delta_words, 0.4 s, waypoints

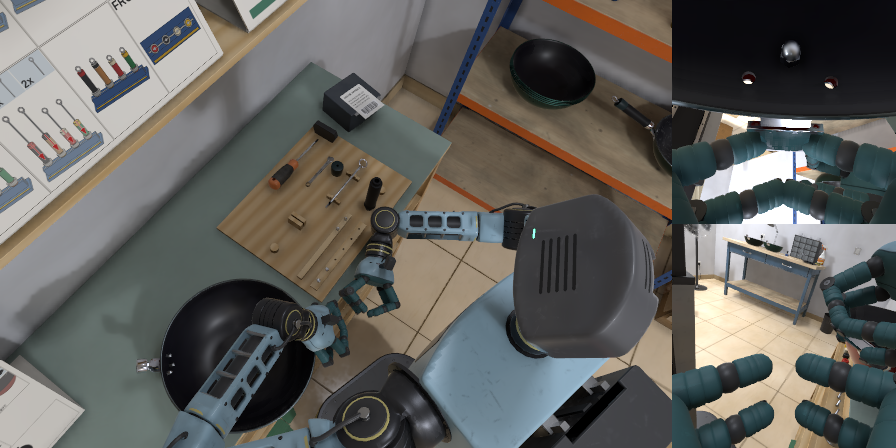R 153 1011 300, -20 16 -97, -95 -26 16, 13, tips 19 -14 109, 19 15 109, -19 15 110, -19 -15 109. L 95 1001 264, 56 82 12, -23 2 97, 20, tips 19 18 108, 19 -18 108, -19 -5 107, -19 5 107. Base. Camera 1090, 8 88 46, 100 -9 0

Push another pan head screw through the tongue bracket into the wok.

R left 12 down 2 away 45 tipaway 26 ccw 4 tipright 19 close 1t500499500i500500500m500500500r500499500 L right 0 close 15t500490494i500516489m500512489r500488490 B500500500
